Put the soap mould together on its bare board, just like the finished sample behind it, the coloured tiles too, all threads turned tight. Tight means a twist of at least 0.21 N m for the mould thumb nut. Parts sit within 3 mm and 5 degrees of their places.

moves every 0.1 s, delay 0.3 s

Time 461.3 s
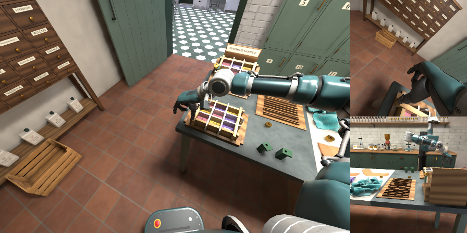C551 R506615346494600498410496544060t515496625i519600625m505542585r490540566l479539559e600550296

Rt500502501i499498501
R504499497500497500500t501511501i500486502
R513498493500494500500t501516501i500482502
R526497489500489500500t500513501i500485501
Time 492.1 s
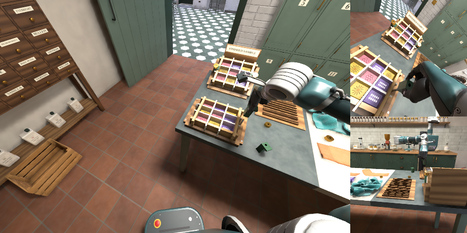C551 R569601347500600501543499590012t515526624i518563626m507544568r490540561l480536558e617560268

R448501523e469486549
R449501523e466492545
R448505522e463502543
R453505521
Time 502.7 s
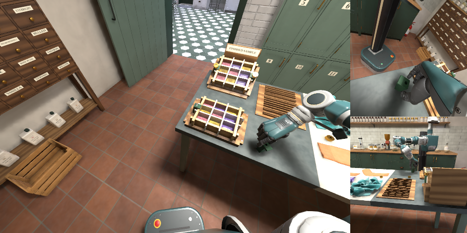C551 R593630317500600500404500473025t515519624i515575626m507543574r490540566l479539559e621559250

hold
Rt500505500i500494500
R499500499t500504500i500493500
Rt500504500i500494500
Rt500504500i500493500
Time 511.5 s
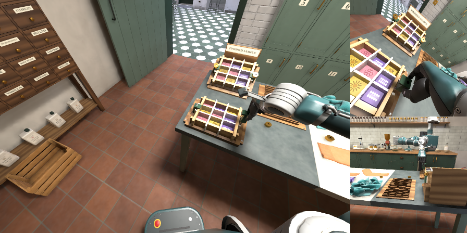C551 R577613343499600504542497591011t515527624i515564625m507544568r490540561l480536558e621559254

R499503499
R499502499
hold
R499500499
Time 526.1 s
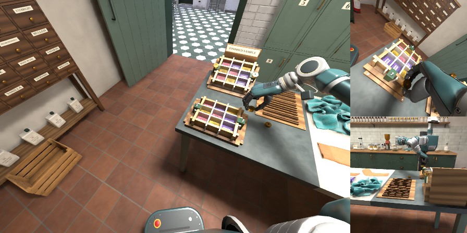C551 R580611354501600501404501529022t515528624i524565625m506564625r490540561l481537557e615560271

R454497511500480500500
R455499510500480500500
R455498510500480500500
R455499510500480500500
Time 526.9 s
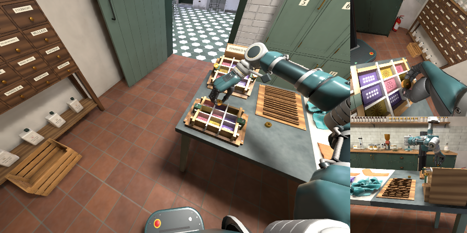C551 R541610364501600501405501469022t515528624i524565625m506564625r490540561l481537557e596560300

R471504506501488500500
R482508503501492500500
R492507501500496500500
R496503500500498500500
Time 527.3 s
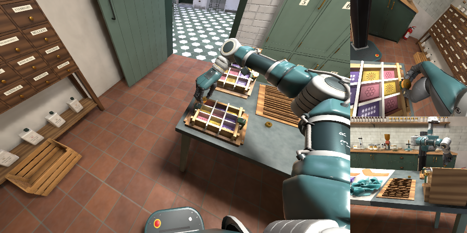C551 R527611367500600501413501450022t515528624i524565625m506564625r490540561l481537557e583559310

hold
hold
hold
R499500499
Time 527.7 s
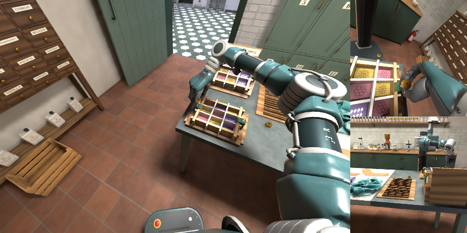C551 R524613368500600502416501445022t515528624i524565625m506564625r490540561l481537557e580560312

hold
hold
R499499498
hold
hold
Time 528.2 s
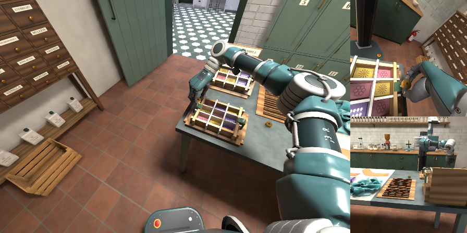C551 R524613368500600502416501445022t515528624i524565625m506564625r490540561l481537557e580560312

hold
hold
hold
R500500499
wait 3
R499501499500500499500
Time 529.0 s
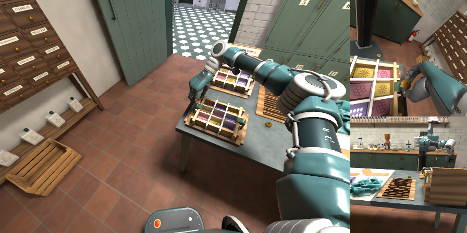C551 R524613368500600502416501445022t515528624i524565625m506564625r490540561l481537557e580560312

R499503499500500498500
R498505499
R499506499
R499507499
R500506499
R499505499
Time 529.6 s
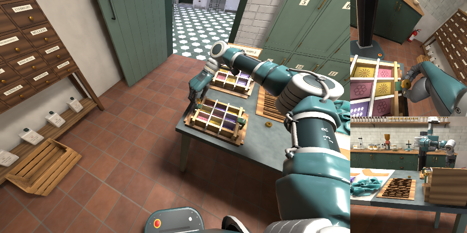C551 R524615368502600502416502445022t515528624i524565625m506564625r490540561l481537557e579561312

R499504499
R499503499
hold
hold
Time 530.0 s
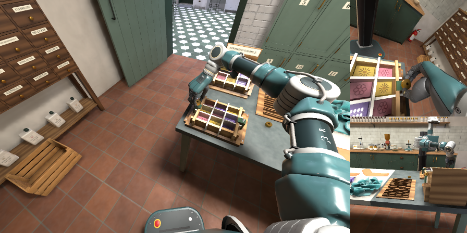C551 R524618368502600502416502445022t515528624i524565625m506564625r490540561l481537557e579562312

R500500499500510500500t500505500i500498500m500498500r500500504l498502502
R500500499500521500500t501511498i499495499m500496499r500501502l499502501e517499490
R500501499500534499500t501517495i499492498m499493497r499501499l500501499
R499502499501544499500r500500497l501501497e533494477
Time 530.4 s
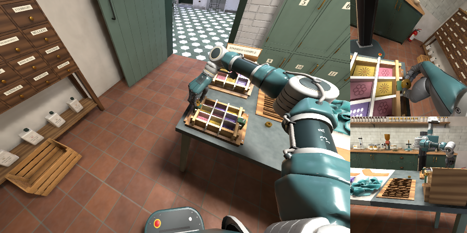C551 R524618368502600502414502449022t515528624i524565625m506564625r490540562l480537557e580563312

R499501498501549499500t502517495i499490498m499491497r500500497
R499501498501550500500r500500497l501500497
R499501499501547500500l500500498
R499502498501544500500
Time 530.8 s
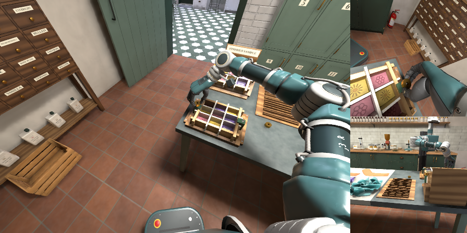C551 R524619369503600500401503510020t514529624i524565625m506564625r490540561l479539556e592561304

R499502499500542499500t503517495i498491497r500501498l500501498e509480490
R499502499500540499500
R499502498500539499500
R500502498501540499500m500494498r499501498l500501499e499499501
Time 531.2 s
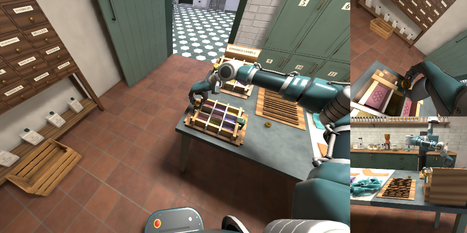C551 R524619369502600499420502560020t514529624i525565625m506563625r490541559l479539554e599556297

R500502499501541499500
R499502499501544499500
R499501499501548499500i498492498r500501499l500501499
R499501499501550498500e473499524
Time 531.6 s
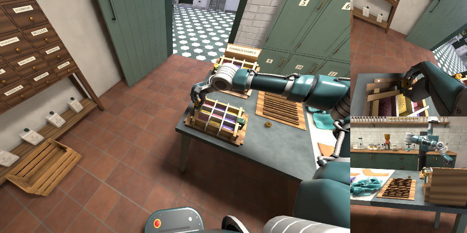C551 R524618368501600498463502593020t514528624i524565625m506563625r490542556l479540552e598553298

R499501499500550498500
R500501500500550498500
R500501500500551498500e463502525
R500500500501551498500
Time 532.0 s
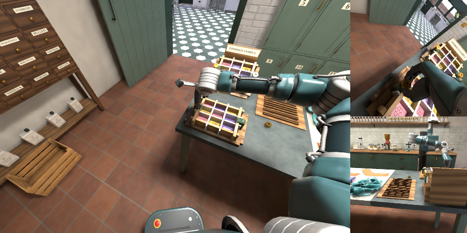C551 R524619368500600498528502596020t514528624i524565625m506563625r490543556l478541551e589553306

R499500500501550498500
R499500499500541499500
R499500499500528499500t505518495e479502510
R500500499500514499500
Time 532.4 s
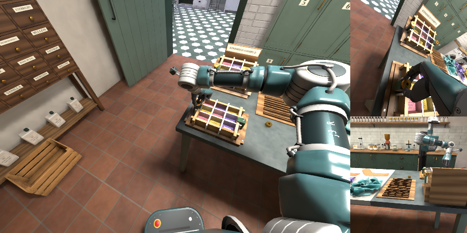C551 R524618368498600499583502556020t513528624i523564625m506563625r490543556l478541551e576554315

hold
hold
hold
Rt505517495
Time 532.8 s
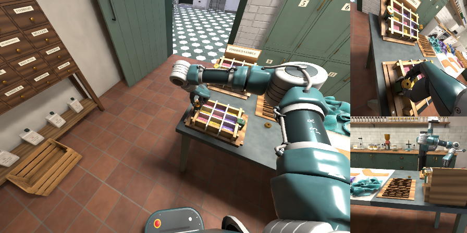C551 R524620368498600499594502533021t514528624i523565625m505563625r490543556l478541551e571556317

Rt502508498i499496499m500497499
R500500500500497500500t500499500i500501500m500501500e500497500
R499500500500494499500e501494499
R499500499500490499500t500499500i500502500m500502500
R499499498500483500500t500499500i500503500m500502500
R500498498500474500500t500497500i500504500m500504500
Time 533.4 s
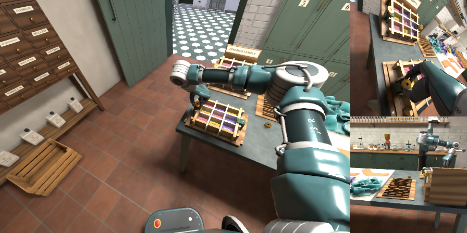C551 R524619368498600499593502537024t514526624i523565625m505564625r490543556l478541551e571554317

R500498497501462500500t501493500i500506500m500509500r500498503l501498502
R499499497501452501500t501495500m501507500r500498506l501498505e536494479
R499499498500446501500t501497500r500499504l501498505
R500498498500445501500r500501505
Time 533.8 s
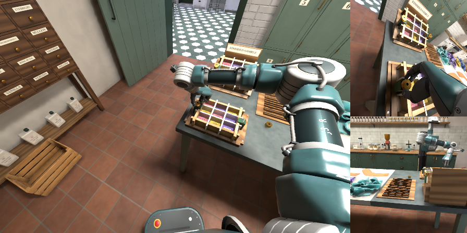C551 R524618368500600499569501573034t514522624i523571625m505571625r490541557l478540552e578552313

R500499498500445501500r500500505l500500502e536501471
R499499498500446501500r500499505l500500502
R499499499500451501500e523498478
R499500499500456501500l500500502e513496486
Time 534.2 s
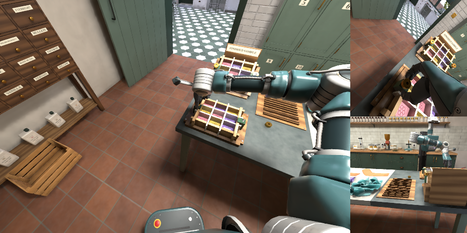C551 R524618367500600499509501600038t515520624i523573625m506573625r490541563l479539556e593551302

R499499499500460502500
R499498500500462502500
R500498500500464502500
R499499500500464501500e497507504
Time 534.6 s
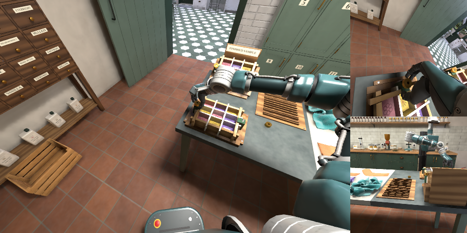C551 R524618367501600500442501582038t515520624i523573625m506573625r490540566l478539559e599550296

R500500499499462501500
R499499499500460501500
R499499499500456501500
R499499499500451501500e474515524
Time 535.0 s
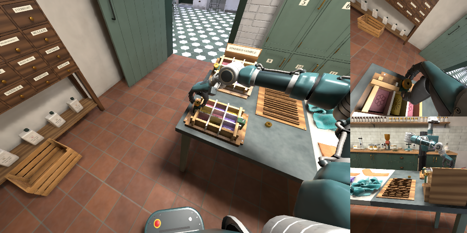C551 R524618368501600500413501549038t515520624i523573625m506573625r490540566l478539559e599552297

R498499500499447501500
R498500500500446501500
R499500499500445500500e451505532
R500500499500445500500
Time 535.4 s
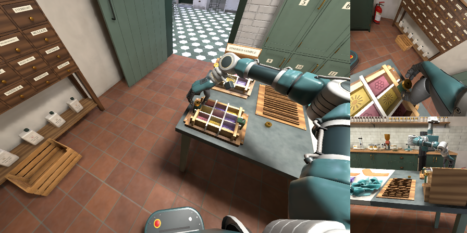C551 R524618368500600500403500477038t515520624i523573625m506573625r490540566l478539559e589559305

R499498499500451500500
R499500499499462499500
R500499499500475498500
R500500499500486498500
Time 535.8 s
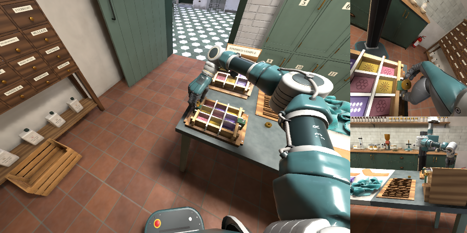C551 R524619368499600500436499423038t515520624i523573625m506573625r490540566l478539559e571561316

R500499499500494499500
hold
hold
hold
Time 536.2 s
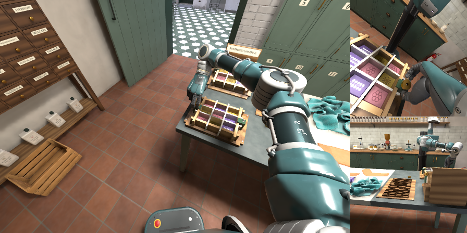C551 R524619368500600499457499410038t515520624i523573625m506573625r490540566l478539559e564561319

Rt500505500i500495500m500495500
hold
Rt500505500i500495500m500495500
Rt500504500i500495500m500495500
Rt500504500i500495500m500495500
Rt500504500i500495500m500495500
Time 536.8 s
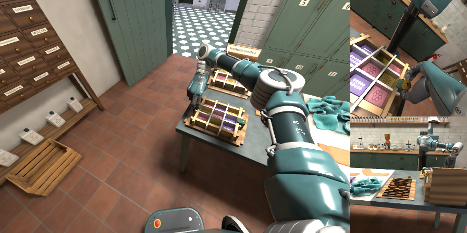C551 R524619368500600499457499410030t515524624i523569625m506569625r490540566l478539559e564561319

Rt500501500i500499500m500499500
Rt501507499i500497499m500497499r500500499
Rt501514496i499494498m500495497r500500497l501501498
Rt502518494i499492497m500492496
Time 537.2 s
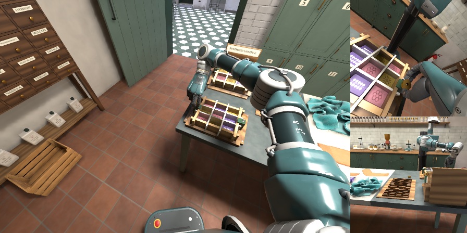C551 R524619368500600499457500410023t515527625i524565626m506565626r490540566l478539559e564561319

R500500498501505500500t502517495r500500497l501501497e504497499
R500499498501514500500t502517495i499490497m499491497r500500497
R500499498500526500500l500500498
R499500498500538499500r500500497l500500498
R499500498500545499500i498491498r500500497l500500498e541500480
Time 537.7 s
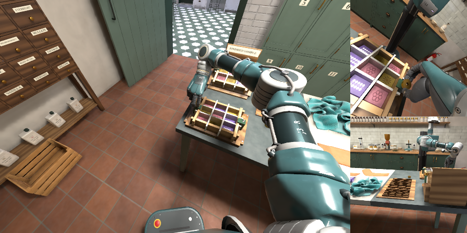C551 R524619368500600500446500416021t514528624i524564625m506565625r490540562l479540556e567561318

R500500498501548500500
R500500498501548500500r500501497l500501498
R499501498501549500500e540494472
R499501498500549499500
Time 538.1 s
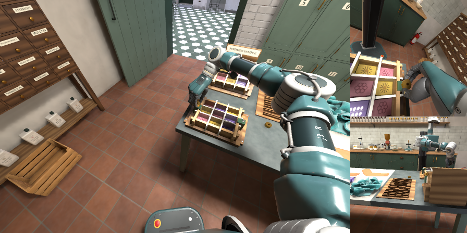C551 R524619368500600500407500463021t514528624i524564625m506564625r490540559l479540554e581560311

R500501498500549499500t504517495r500501499l500501498
R500501498501546499500e521485480
R500502497501541499500e513478486
R500502497501537499500r499501499
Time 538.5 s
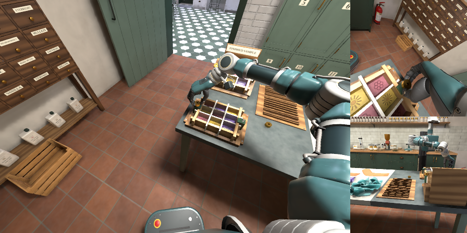C551 R524619368501600499404501529021t514528624i524564625m506564625r490541557l478542551e595557301

R500502497500536499500e502479495
R500502497500535499500e501489497
R500502497500535499500
R500502497500537499500
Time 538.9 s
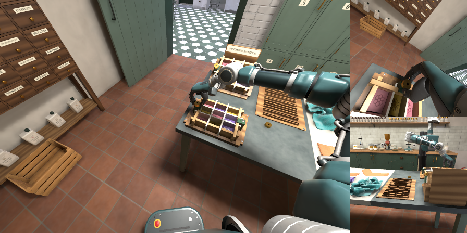C551 R524619368500600500427500568021t514528624i524564625m506564625r490542556l478542551e599548296

R500502498501540498500
R500501498501544498500
R500501498501547498500i498489497r500501500
R500501498500548498500e472499524
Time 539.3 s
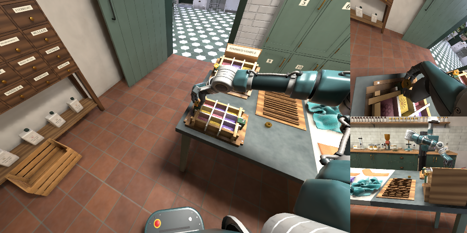C551 R524619368499600500469500595021t515528624i524565626m506564625r490542556l478542551e597547297

R500501498500548498500
R500500498500549498500
R500500498500549498500e462502525
R500500498500548498500
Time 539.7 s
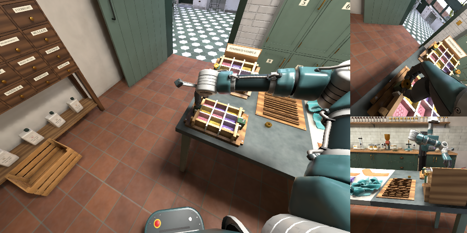C551 R524618368499600500533500595021t516528624i523565626m506564625r490543556l478542551e588546306

R499500498500547499500t500517496m500494498
R499500498500538499500e472508514
R499500498500525499500
R500500498500512499500
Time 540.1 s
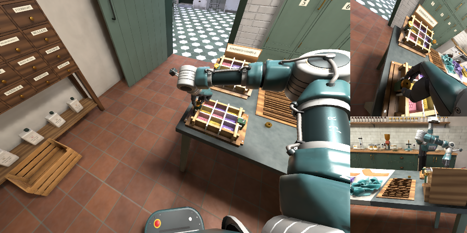C551 R524619368500600500585500553021t516528624i523565626m506563625r490543556l478542551e574549315

R500500498
hold
hold
R500500498499498500500t500511497i499493498m500496499
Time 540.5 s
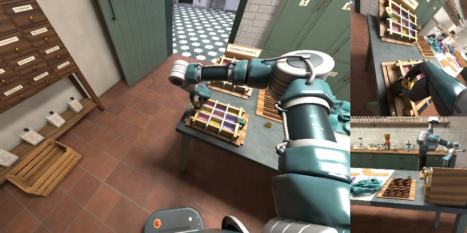C551 R524619367500600500595500532021t516528625i523564626m506564625r490543556l478542551e569550317

R500500498499496500500t500503500i500498500m500499500
R500500498500493500500t500499500i500501500m500501500
R500500499500489500500t500499500i500501500m500502500
R499500499500481500500t500498500i500502500m500503500
R499499500500473500500t500498500i500502500m500503500e518493491
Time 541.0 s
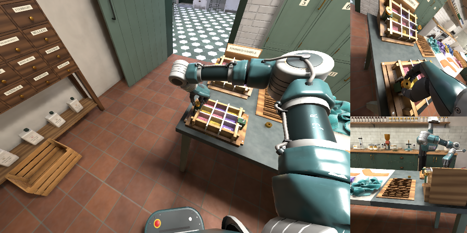C551 R524619367500600500594500535023t516527625i524565626m506564625r490543556l478542551e569549317

R499499499500461501500t499494500i499507500m500507500r500499502l500499501
R499498499500452501500i500507500m500507500r500500504l501498505
R500499498500447501500i500505500r500499504l500499504e542498474
R499499499500446501500t500499500r500498506l501498504
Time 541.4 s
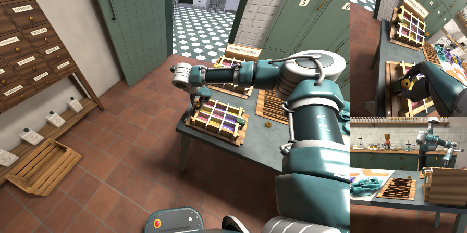C551 R524619368501600500580500560028t516525625i524568626m506567625r490543556l478542551e576547313

R499499499499446501500r500498505l500499504e536500472
R499499499499446501500r500499504l501499504
R499498499500451502500l500500503e523498478
R499499499500457502500r500500502
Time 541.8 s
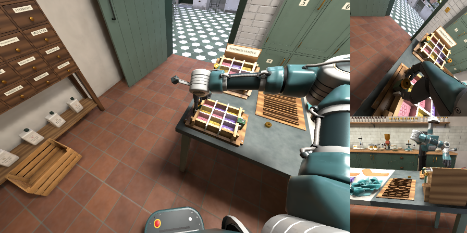C551 R524619367501600499510501599038t515520625i524574626m506573625r490540563l478539556e591547303

R499499500500461502500e508496491
R499499500500463501500
R499498500501465502500l501500501
R499498499500466502500e503524501
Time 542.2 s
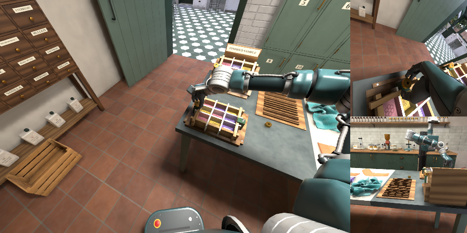C551 R524619367501600499456501590038t515520625i524574626m506573625r490540565l478539559e598546297

R500499500500464501500
R500500499500461501500
R498500499500457501500
R498499499500452501500
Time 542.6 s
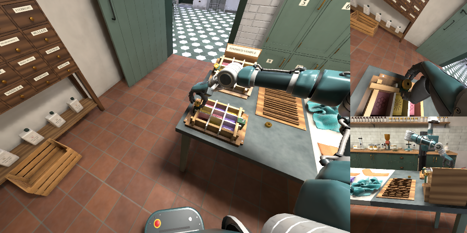C551 R524619368500600499419501559038t515520625i524574626m506573625r490540566l479539560e599553297

R498499499500448501500e467512529
R499499500500446501500
R499499500500445500500
R499499499500445500500e447505532
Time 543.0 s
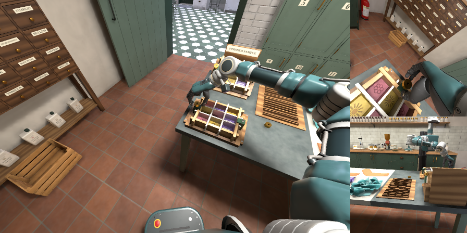C551 R524619368500600500400500501038t515520625i524574626m506573625r490540566l479539560e591560305

R499500499500450500500
R500499499500460499500
R500499499500473499500
R500499499500484498500
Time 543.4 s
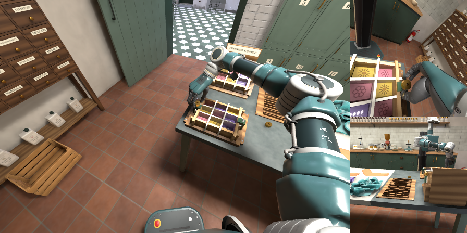C551 R524619368499600500427499432038t515520625i524574626m506573625r490540566l479539560e572561316

R500500499500492499500
hold
hold
hold
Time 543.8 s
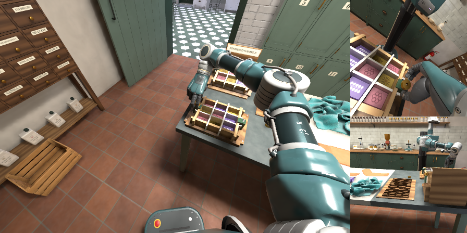C551 R524619368500600500454500411038t515520625i524574626m506573625r490540566l479539560e565561319

Rt500506500i500493500m501495500
Rt500507500
Ri500492500m500495500
Rt500506500i500492500m500495500
Rt500501500i500493500m500495500
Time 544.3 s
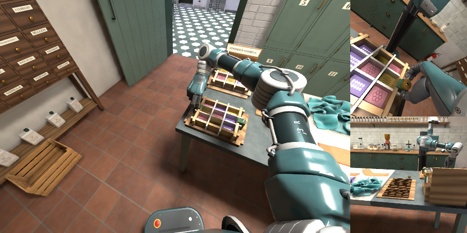C551 R524619368500600500455500411033t515523625i524571626m506571625r490540566l479539560e565561319

Ri500497499m500495500
Rm500497500
Rt500510498i499493498m500498499r500500499l500500499
Rt501517496i499490498m500496498r500500497l500500497
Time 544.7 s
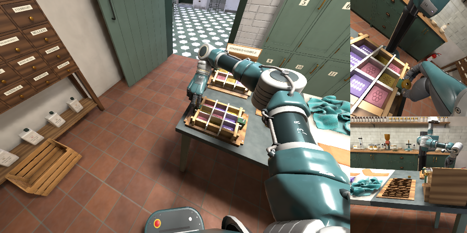C551 R524619368500600500455500411024t515526625i524565627m507566626r490540566l479539560e565561319

Ri498489498m500495498
R500499499500504499500m499495498r500500497
R499499499500512499500t501514496i498489497r500500497l501501497e507498497
R499500499501524500500
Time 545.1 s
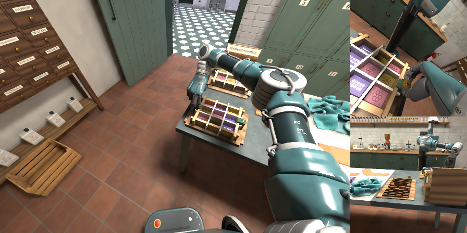C551 R524619368500600500455500411022t515528625i524564627m507565625r490540563l479539557e565561319

R500500499501536500500t503514496m500495498r500500497
R500500498501544500500r500500497l500500498e541499482
R500500498500547499500t504516496m500494498l500500498
R500501498501548499500t504518495i498488496r500501497l500500498
